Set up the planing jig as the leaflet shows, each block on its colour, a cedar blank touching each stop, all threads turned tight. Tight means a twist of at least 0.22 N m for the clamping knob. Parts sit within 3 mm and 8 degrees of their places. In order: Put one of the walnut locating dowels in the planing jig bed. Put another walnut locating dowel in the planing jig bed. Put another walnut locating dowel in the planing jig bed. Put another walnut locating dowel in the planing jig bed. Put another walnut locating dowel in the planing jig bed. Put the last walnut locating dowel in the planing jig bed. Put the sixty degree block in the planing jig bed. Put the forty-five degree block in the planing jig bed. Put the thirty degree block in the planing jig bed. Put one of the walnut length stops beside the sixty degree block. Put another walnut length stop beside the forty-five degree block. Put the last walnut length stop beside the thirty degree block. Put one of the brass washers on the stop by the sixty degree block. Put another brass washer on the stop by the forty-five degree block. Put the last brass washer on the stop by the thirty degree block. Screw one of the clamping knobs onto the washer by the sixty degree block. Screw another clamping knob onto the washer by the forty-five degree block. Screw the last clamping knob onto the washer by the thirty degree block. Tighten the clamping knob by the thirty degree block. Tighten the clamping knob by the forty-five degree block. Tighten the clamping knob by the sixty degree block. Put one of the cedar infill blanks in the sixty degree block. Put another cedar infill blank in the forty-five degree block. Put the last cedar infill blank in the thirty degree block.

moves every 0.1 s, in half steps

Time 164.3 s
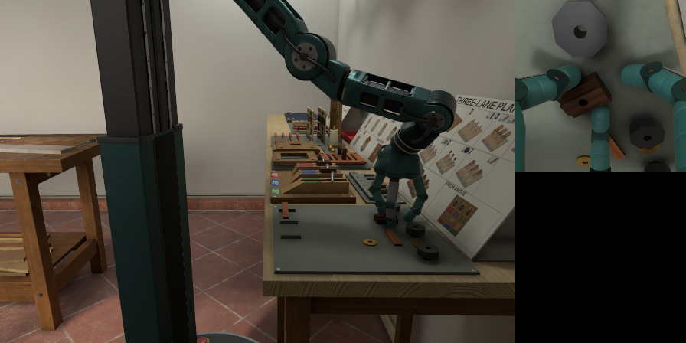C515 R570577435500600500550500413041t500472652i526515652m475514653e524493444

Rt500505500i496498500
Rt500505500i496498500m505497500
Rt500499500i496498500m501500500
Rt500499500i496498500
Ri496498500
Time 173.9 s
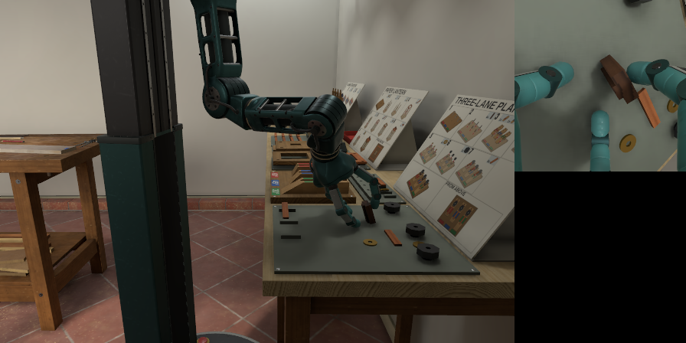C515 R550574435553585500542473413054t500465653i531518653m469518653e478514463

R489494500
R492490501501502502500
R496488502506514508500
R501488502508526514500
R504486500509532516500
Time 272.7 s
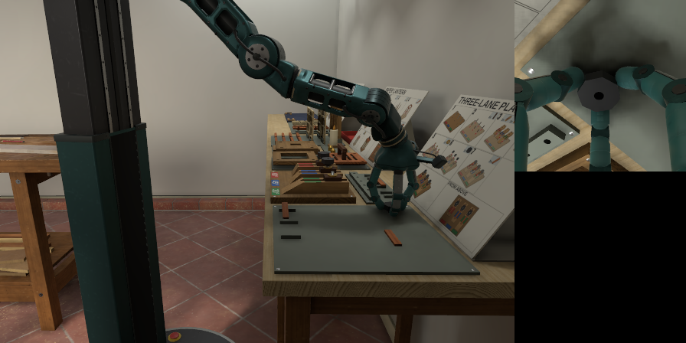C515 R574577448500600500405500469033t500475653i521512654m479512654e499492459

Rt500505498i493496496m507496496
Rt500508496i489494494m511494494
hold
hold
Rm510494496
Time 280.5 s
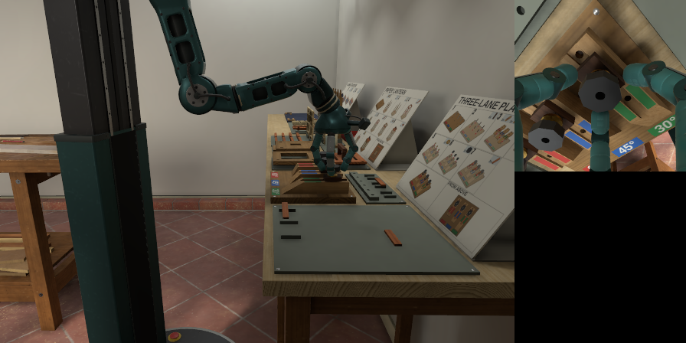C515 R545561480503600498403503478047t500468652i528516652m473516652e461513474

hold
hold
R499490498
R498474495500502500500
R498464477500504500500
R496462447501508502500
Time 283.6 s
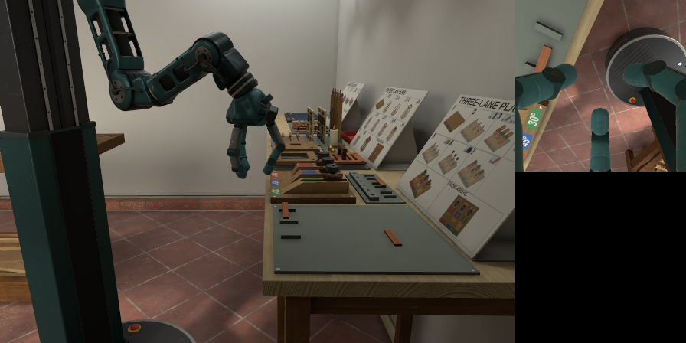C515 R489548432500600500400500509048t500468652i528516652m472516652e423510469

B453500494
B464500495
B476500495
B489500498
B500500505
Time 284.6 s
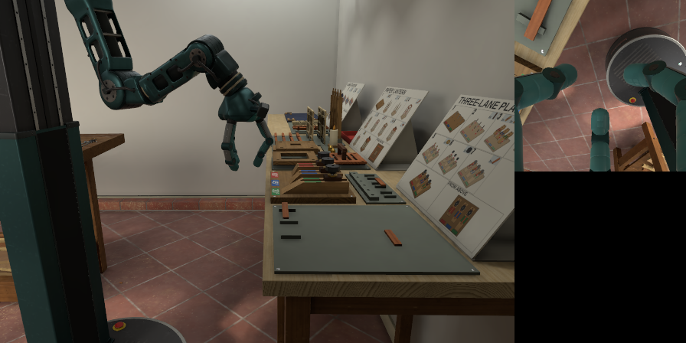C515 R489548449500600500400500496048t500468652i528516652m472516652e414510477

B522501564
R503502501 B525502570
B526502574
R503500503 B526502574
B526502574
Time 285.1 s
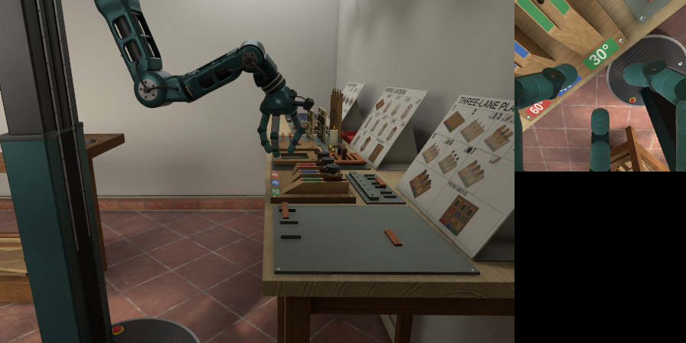C515 R512548483500600500405500469048t500468652i528516652m472516652e431510489

B525502572
B523502568
B521502561
R498500498 B519501553
B516501544
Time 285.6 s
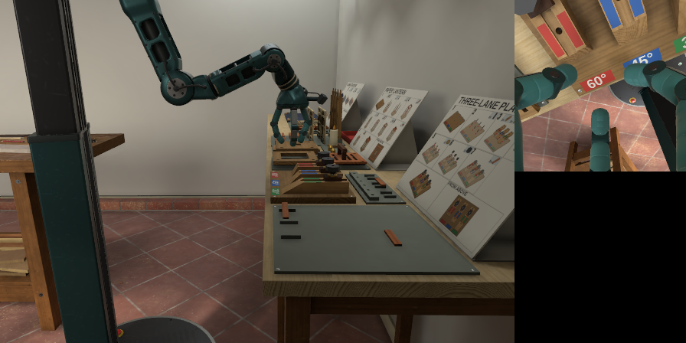C515 R522548516500600500415500447048t500468652i528516652m472516652e443510503

B512501535
R498498498 B508501524
B503501511
hold
R497498495
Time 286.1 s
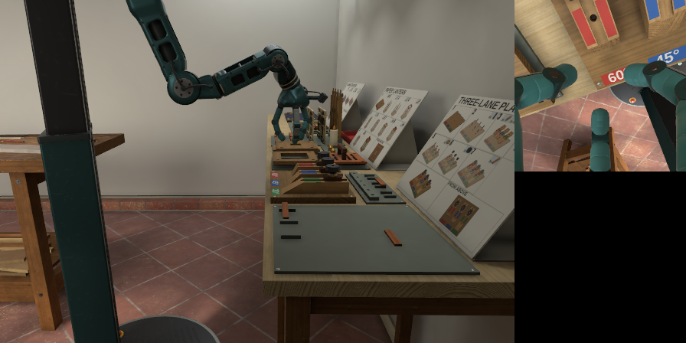C515 R523548524500600500418500443048t500468652i528516652m472516652e446510508

hold
hold
hold
R506502489498490500500 B500500500
R512502474494478499500
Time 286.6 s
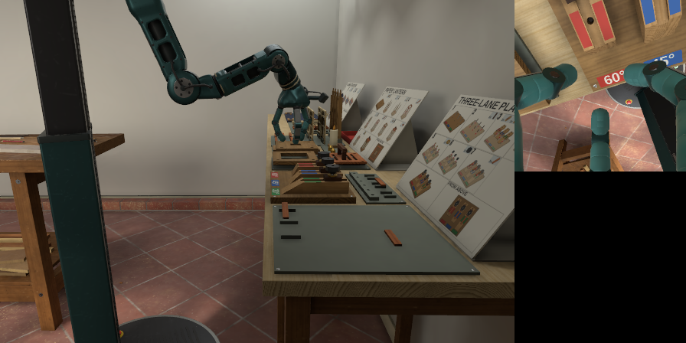C515 R524549522501600498421499438048t500468652i528516652m472516652e446509508

R516502465494470499500
R518504463492466500500
R518504463492464500500
R518504465494466501500
R518502467494466501500
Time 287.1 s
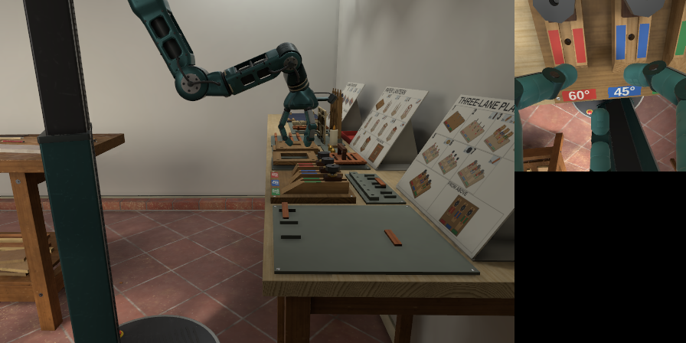C515 R529550512502600492445495417048t500468652i528516652m472516652e453507504

R515502469492466500500
R513502468494466501500
R513502470494464501500
R512502472494464501500
R514502474494466501500
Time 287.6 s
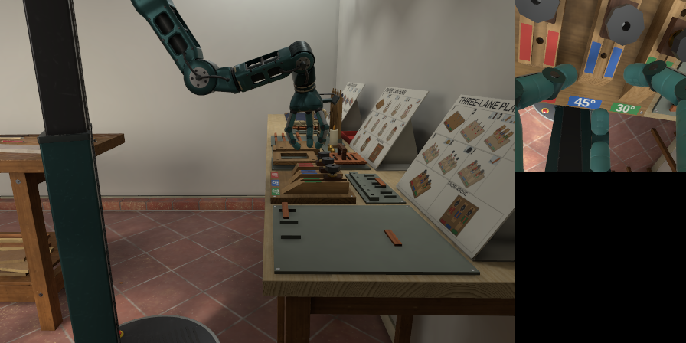C515 R533550504506599487476489404048t500468652i528516652m472516652e460503501

R514502474494466501500
R511502476496466501500
R511502476496466501500
R510502475496464501500
R509502477494464501500
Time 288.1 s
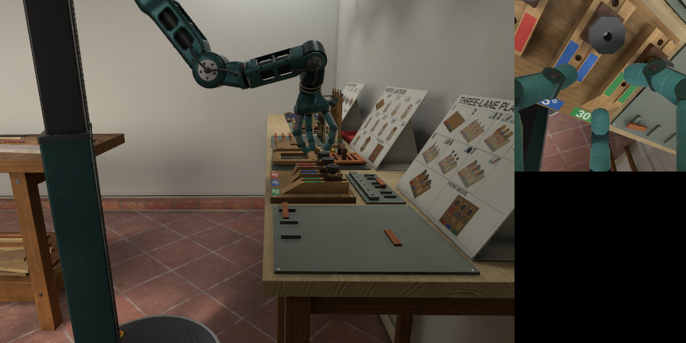C515 R536551497510598485510484402048t500468652i528516652m472516652e467498498

R511502480494466501500
R511502480496466501500
R509500479496466501500
R509502479496466501500
R509502479496464501500
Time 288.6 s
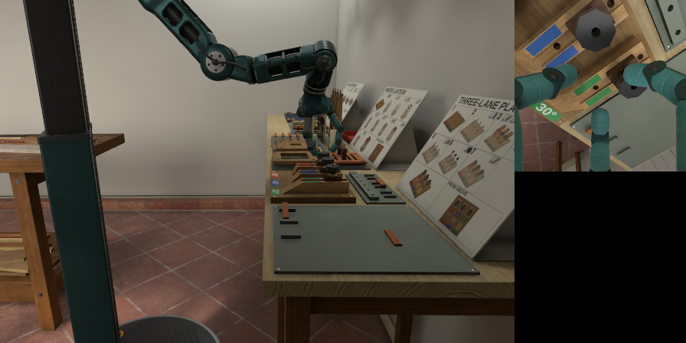C515 R539551491515598485541480411048t500468652i528516652m472516652e472494496

R511502478492464500500
R513502476490468498500
R511502480496470507500
R510502484501470515500
R509500486501470513500
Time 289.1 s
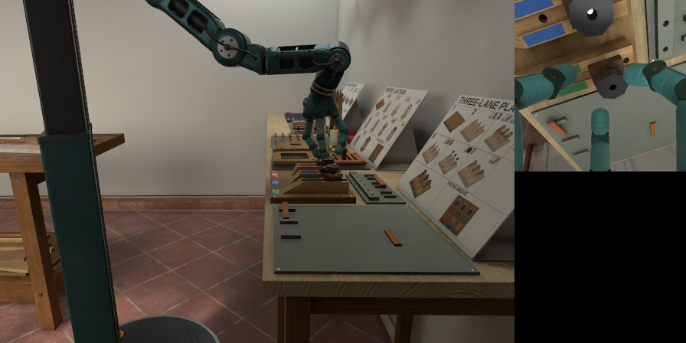C515 R542552486514598487568481429048t500468652i528516652m472516652e481485493

R507500485501468506500
R506500483500466500500
R504500482498466498500
R506500483497466495500
R508500483495466493500
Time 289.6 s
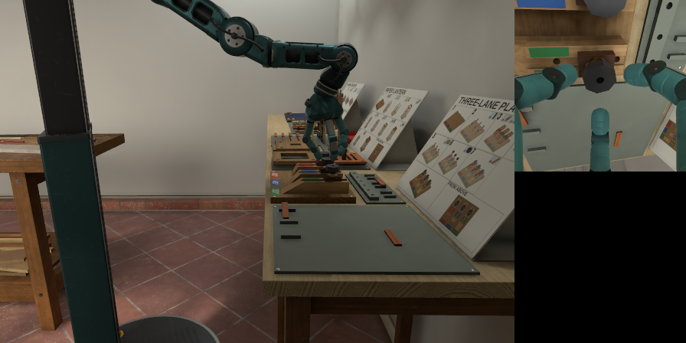C515 R544552481519598491587479455048t500468652i528516652m472516652e485479491

R506502483495466493500
R505502485495468493500
R504500493497480493500
hold
hold
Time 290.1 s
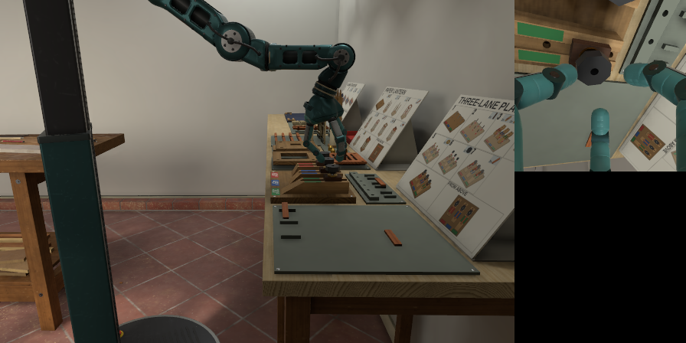C515 R545552479525596493592474472048t500468652i528516652m472516652e483482491

hold
R499518504t500502500i498499500m502499500
R499536506500498500500t500503499i497498499m504497498
R501538504t500510497i488493496m513493495
R502530502500498500500t500502500i498499500m503499500
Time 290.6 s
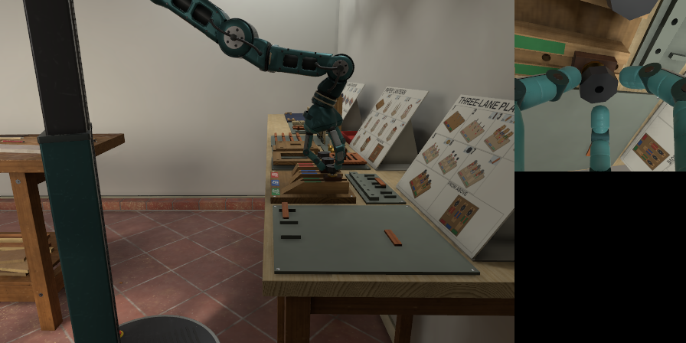C515 R545559480525597493593474473034t500474651i522513650m479512650e485480491

R500516500500486500500t500507498i491495497m509495497
R498506500500474500500t500495502i505503503m494503503
R500502500500480500500i505503502m494503502
Rt500494502i506504502m493504502
Rt500498501i503502501m497502501
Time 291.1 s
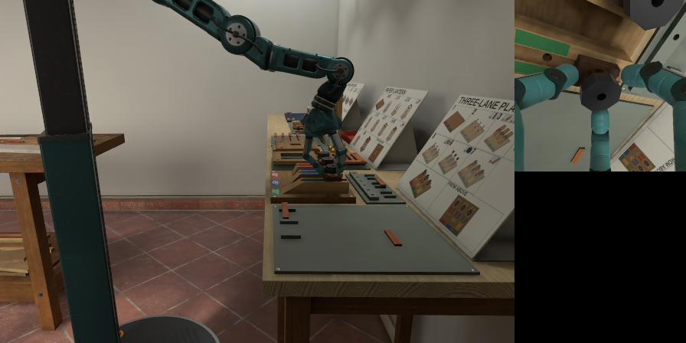C515 R545561480526597496595474486046t500469653i527515653m473516653e486478491

Rt500501500i501500500m499500500
Rt500504500i497498500m503498500
Rt500507500i495497500m505497500
Rm505497500
Rt500506500i495497500m505497500
Rt500501499i495497499m505497499
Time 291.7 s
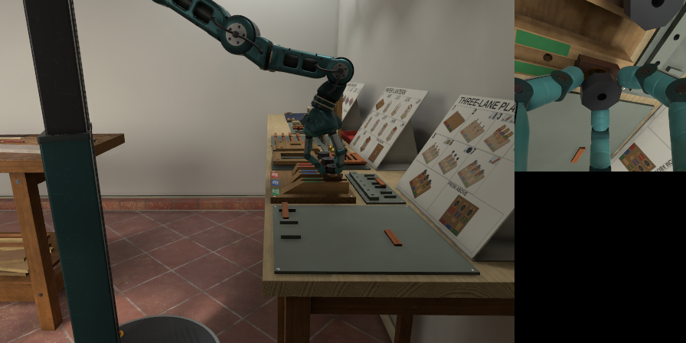C515 R545561480526597496596474486036t500474653i522513653m477513653e486478491

Ri495497500m501499500
Rt500505498i497498499m504498498
Rt500511497i492495496m509494496
Rt500515495i487492493m515491493
hold
R502498498
hold
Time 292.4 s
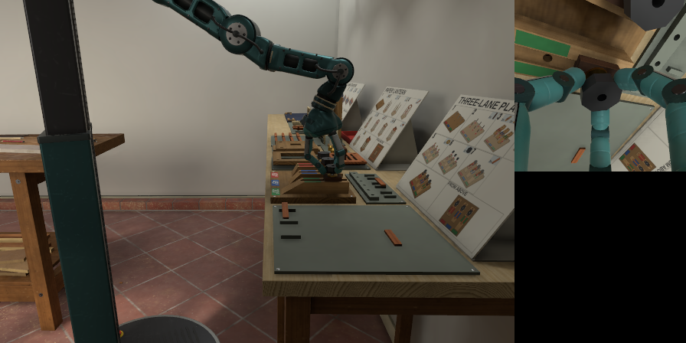C515 R545561480526597496596474486031t500476653i520511652m479512653e486478491

Ri487492494m515491493
Rt500514494i486491493m516490492
R502498498500506500500m516490492
R502498500500546500500m515490492
R503498503500588500500m515490493
R503498503500606500500
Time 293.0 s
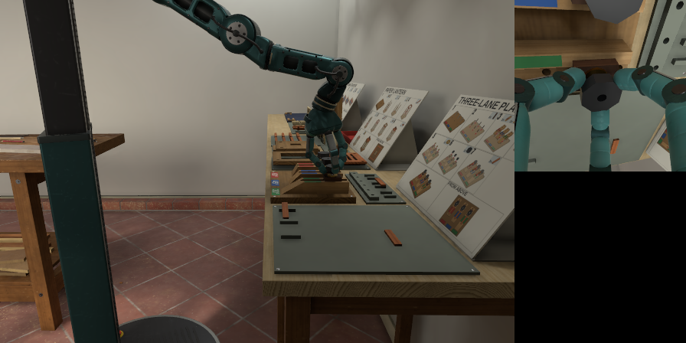C515 R545561480522597485580474446031t500476653i520511652m479512652e486477491

R504496501500610500500
R504498501500610500500
R504498501500612498500
R504496499502612498500
R504496499502610498500
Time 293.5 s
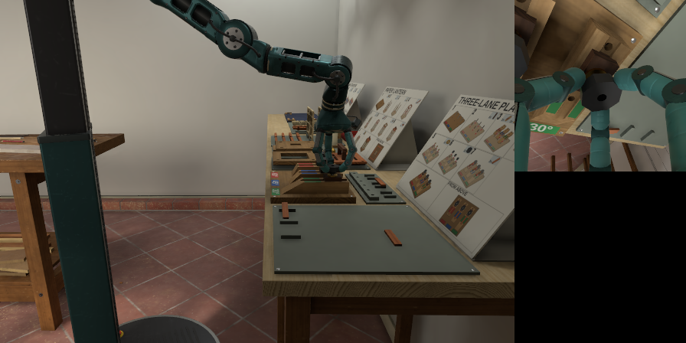C515 R546561480497596474493474404031t500476653i520511652m479512653e484480491

R504498499500610498500
R502498498500608498500
R502496498500608498500m516490492
R502498498500610500500
R500498498500610500500m515490492
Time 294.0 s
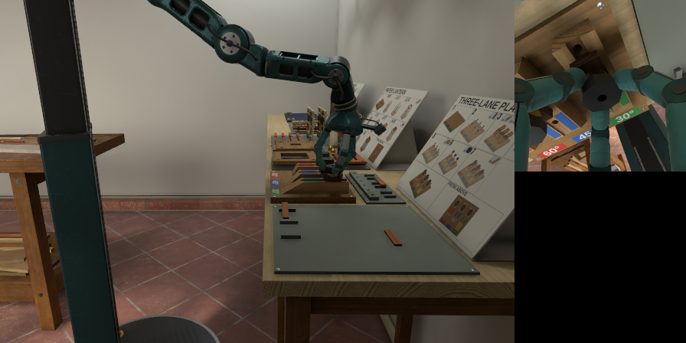C515 R546561479475596489413473458031t500476653i520511652m479512652e482483491

R500498498498602498500m515490492
R500498500498568498500i486491493m515490492
R500496500498532500500m515490492
R502496502500512500500m515490493
Rm515490493
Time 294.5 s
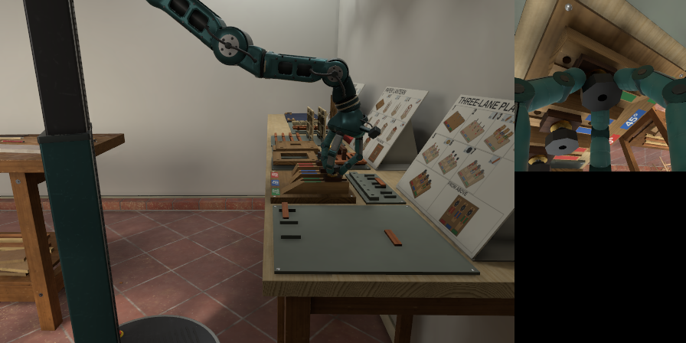C515 R546561479474596500404474499031t500476653i520511652m479512652e481484492

Rm515490493
Rm515489493
Rt500510496i489493495m512492495
Rt500504499i496498499m504497499
R500498502t500499500i501500500m499500500
R500498502t500499500m499501500
R500498502500490500500t500498499i501501499m498501499
R499500504500452500500t500498499i501501499
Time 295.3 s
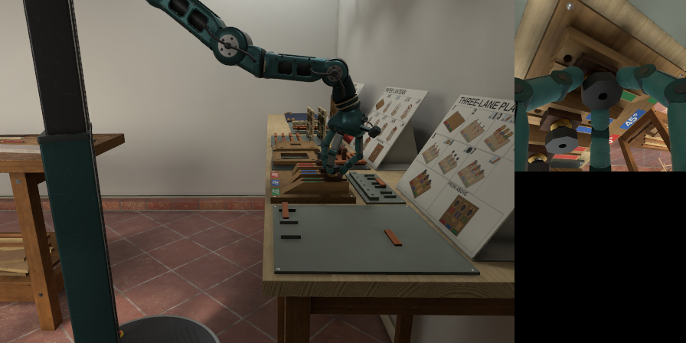C515 R546561479474597499404474496036t500474653i522513653m477513653e481484492

R497500503500412500500t500495500i504502500m496502500
R497500503500394500500t500496500i504502500m497502500
R497500503500390500500
R498500502500390500500
R498500502500390500500
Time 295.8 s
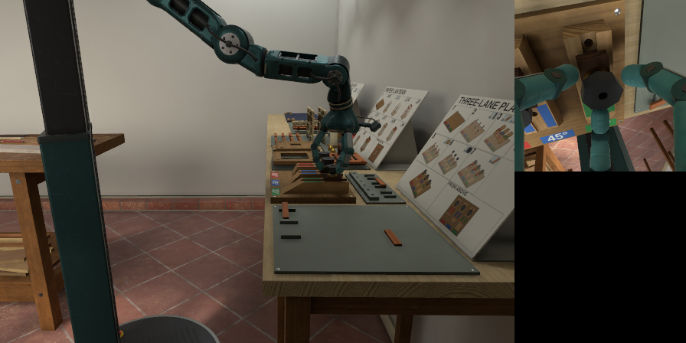C515 R546561480486596478447474419044t500469653i526515652m474515652e482483492

R496500501500392500500
R494500501500392500500
R496498499502390502500
R497498497500390502500
R498500498500392500500
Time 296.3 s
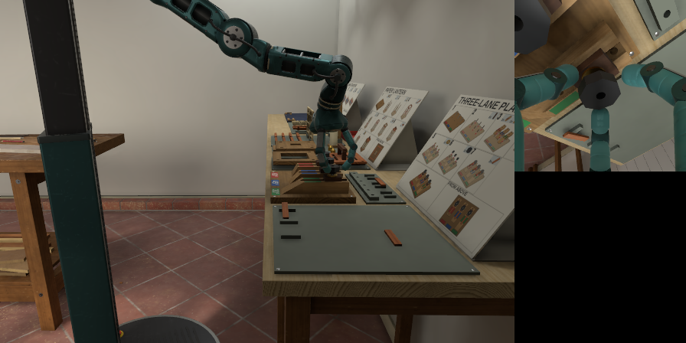C515 R545561480512596476544473414045t500469653i527515652m474515652e485480491

R496502499500392500500
R498498498500392500500
R498498498500392502500
R500498498500390502500
R498500498500390500500
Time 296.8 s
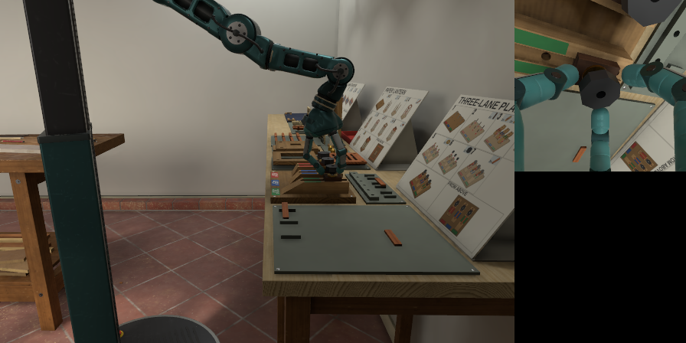C515 R545561479526597499596474494045t500469653i527515652m474515652e487477491

R500500498500390500500
R500500498498390500500
R502498498498392500500
R502500500500392500500
R504500499500390500500
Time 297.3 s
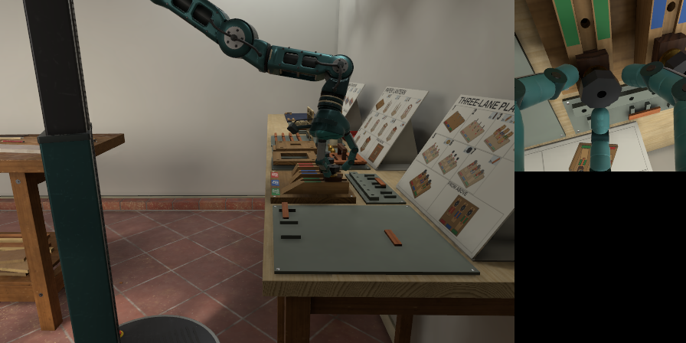C515 R545561479514596523553473581045t500469653i527515652m474515652e485480492

R504502499498390500500
R504502501498392500500
R502500502500392500500
R504498501500390498500
R504500501500392498500
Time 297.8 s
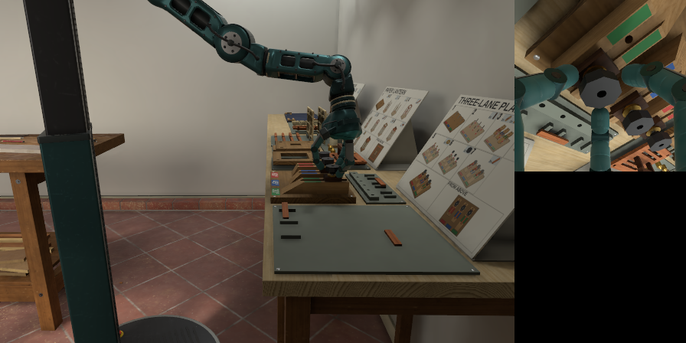C515 R546560479488596524456473586045t500469653i527515652m474515652e482483493

R502502502500392500500
R502500502498398500500
R502500500498436498500
hold
hold
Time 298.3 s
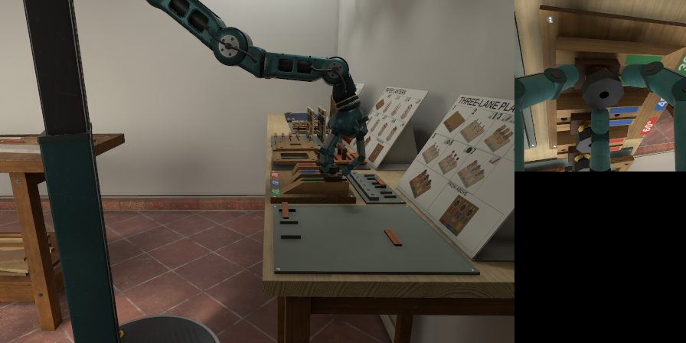C515 R546561479476597510411474538045t500469653i527515652m474515652e481485493

hold
hold
hold
Rt500505500i496498500m504498500
hold
Rt500505500i496498500m504498500
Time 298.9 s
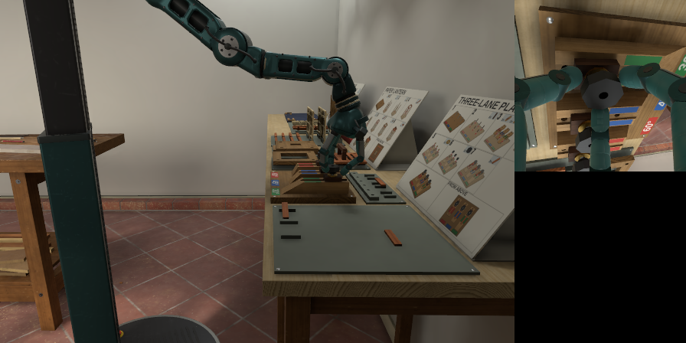C515 R546561479476597510411474538038t500474653i524514652m477514652e481485493

Rt500505500i496498500m504497500
Rt500505500i499500500m504497500
R500500500500508500500t500501500m501499500
R498500500502546500500t500504498i493496497m506496497
R497500497502586500500t500508496i487493494m512493494
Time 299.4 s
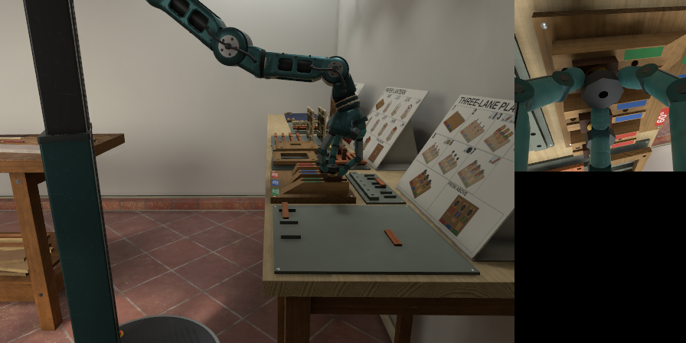C515 R546561480480596516423474558033t500475653i522513652m479512652e481485493

R495500497500606502500t500507497i491495496m508496496
R495500497500610502500t500508496i490494496m508496496
R494498499500610500500t500509496i489494496m509495496
R494498501498610500500t500510496i488493495m511494495
R493498503500610502500t500512496i486492494m512493495
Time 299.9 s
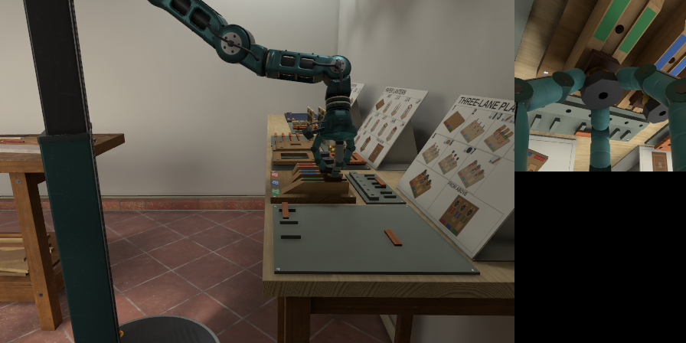C515 R546561479504597526512474596032t500476652i522512652m480512652e483483493

R495498503500608502500t500512495i486491493m513492494
R495498503500608502500
R497498505500610500500
R497498505502610500500
R499498506502610500500
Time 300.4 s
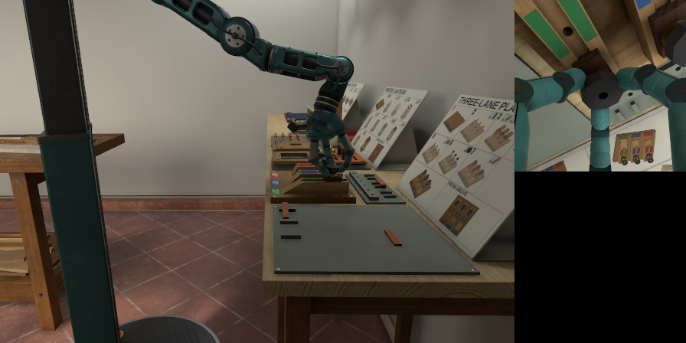C515 R545561479524596510589474537031t500476652i521512652m480512652e486479492

R501498506500610500500
R501498506500608500500
R503498507502608500500
R505498507502610498500i486491494
R505498505500610498500i487491494
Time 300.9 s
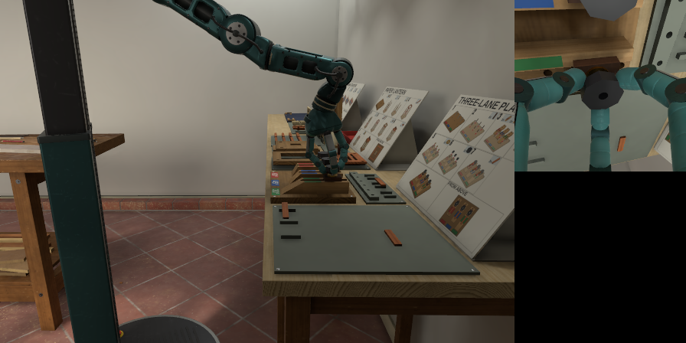C515 R545561479520597484577474442031t500476652i521512652m480512652e486477491

R507498506500608498500i487491494
R507498504500610498500i486490493m512492494
R508498502500610498500i486490493
R508498500500608498500i486490493
R508498500500608498500i487490493
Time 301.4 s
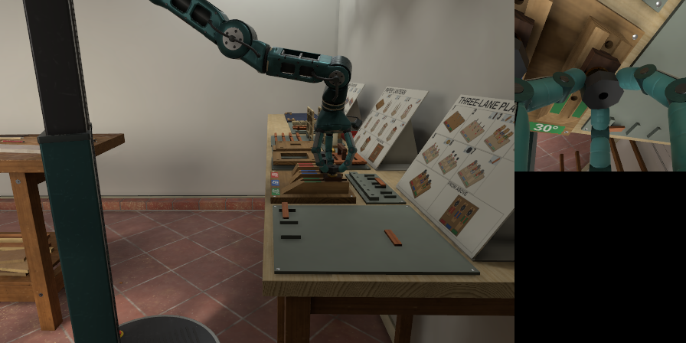C515 R545561480496596474488474404031t500477652i521512652m480512652e484480491

R507498497500610498500i487490493
R507498497500610498500i487490493m512492494
R505498495498608498500i487490493m512492494
R505498495498608500500i487490493m512492494
R503498495498610500500i487490493m512492494
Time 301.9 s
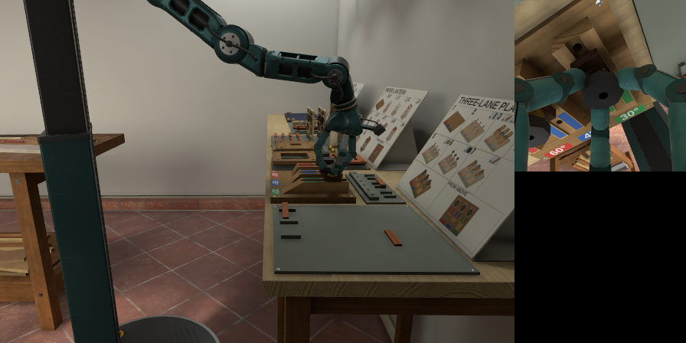C515 R546561480475596490411473463031t500476652i521512652m480512652e482483492

R503498495498602498500i487490493m512492494
R503498497498562498500i487490493m512492494
Ri487490493m512492494
R500498498500502500500i487489493m512492494
Ri487489493m512492494
